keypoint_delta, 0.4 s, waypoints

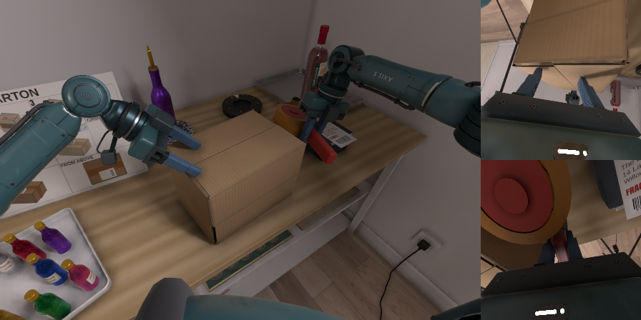R 191 408 514, -24 96 -13, 94 26 21, 22. L -96 332 356, 71 70 9, -13 0 99, 70. Base. Head -15 44. Camera 1281, 0 69 72, 100 0 0

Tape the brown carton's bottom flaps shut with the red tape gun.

R566467453436456506389457478 L501508502496504498496503498 B500500500
